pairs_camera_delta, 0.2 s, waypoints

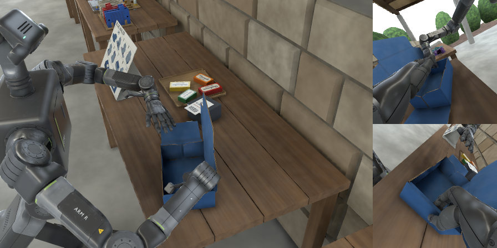R 19 248 1172, 6 79 61, -30 -57 77, 4, tips 16 36 124, 20 56 125, 4 54 125, -12 51 121, -27 52 109. L -120 41 1369, 9 99 9, -35 -5 93, 28, tips 55 -104 74, 26 -141 101, 4 -153 102, -18 -145 97, -40 -123 85. Base. Camera 973, -6 -79 -61

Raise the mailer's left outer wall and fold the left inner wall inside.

R: position x=+15 y=+4 z=-9 rotation rx=-0.1 ry=+0.1 rz=+0.0 grip=-4 thumb thumb_x=+0 thumb_y=+19 thumb_z=-7 index index_x=+0 index_y=-13 index_z=-5 middle middle_x=+0 middle_y=-4 middle_z=-2 ring ring_x=+0 ring_y=-2 ring_z=-1 little little_x=+0 little_y=+0 little_z=+0 | L: position x=+0 y=+0 z=+0 grip=+1 thumb thumb_x=+0 thumb_y=+0 thumb_z=+0 index index_x=+0 index_y=-1 index_z=-2 middle middle_x=+0 middle_y=-1 middle_z=+1 ring ring_x=+0 ring_y=+0 ring_z=+0 little little_x=+0 little_y=+0 little_z=+0 | base forward=+0 left=+0 turn_left=+0.0
